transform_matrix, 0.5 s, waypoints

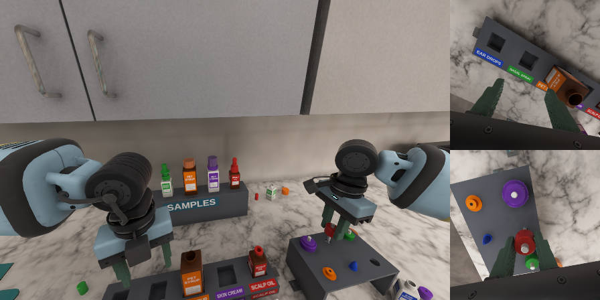R 503 -286 136, 0 0 -100, 98 21 1, 28. L 402 156 142, 1 0 -100, 47 -88 0, 64. Base. Camera 199 0 472, 94 0 -34, 0 -100 0
right matrix: -0.211 0.977 0.005 0.503 0.978 0.211 0.003 -0.286 0.002 0.005 -1.000 0.136; gripper: 0.028
left matrix: 0.883 0.470 0.012 0.402 0.470 -0.883 0.004 0.156 0.012 0.002 -1.000 0.142; gripper: 0.064
base: 0.000 0.000 0.000

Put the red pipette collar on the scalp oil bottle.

right matrix: -0.428 0.904 -0.003 0.499 0.904 0.428 -0.004 -0.258 -0.002 -0.004 -1.000 0.215; gripper: 0.025
left matrix: 0.883 0.470 0.012 0.402 0.470 -0.883 0.003 0.156 0.012 0.003 -1.000 0.142
